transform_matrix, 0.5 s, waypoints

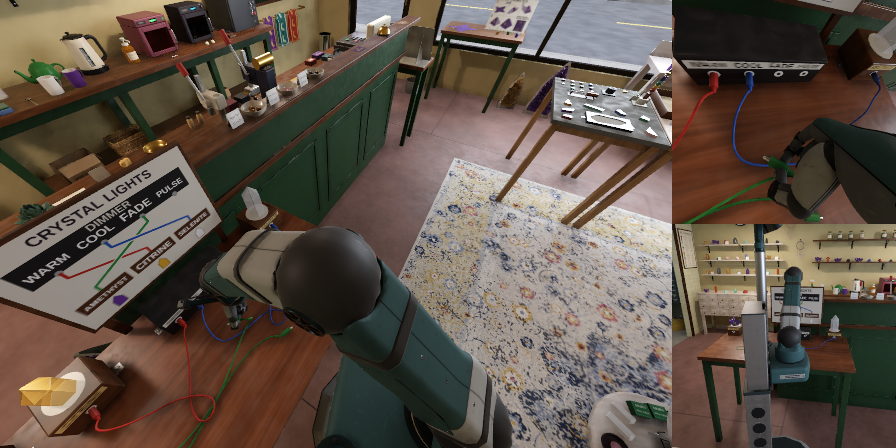R 134 501 891, -54 -16 -83, 75 35 -56, 2, tips 18 34 106, 19 56 108, 7 45 63. Base. Camera 13 192 1577, 60 16 -78, 25 -97 0
matrix: -0.383 0.749 -0.541 0.134 0.921 0.355 -0.160 0.501 0.072 -0.559 -0.826 0.891; gripper: 0.002; thumb: 0.018 0.034 0.106; index: 0.019 0.056 0.108; middle: 0.007 0.045 0.063
base: 0.000 0.000 0.000

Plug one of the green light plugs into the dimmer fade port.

matrix: 0.189 0.817 -0.545 0.164 0.959 -0.035 0.281 0.516 0.210 -0.576 -0.790 0.878; gripper: 0.000; thumb: 0.019 0.039 0.103; index: 0.021 0.047 0.103
